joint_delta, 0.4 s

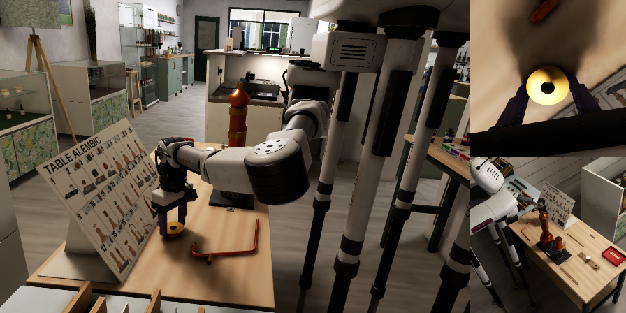R joints -79 84 109 130 108 79 157, 580 85 21, 1 1 -100, 51 86 1, 59. Torso joints 671. Base. Camera 387 799 511, 4 -94 -35, -100 -7 6

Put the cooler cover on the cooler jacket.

R497519471514468512498494 B500500500
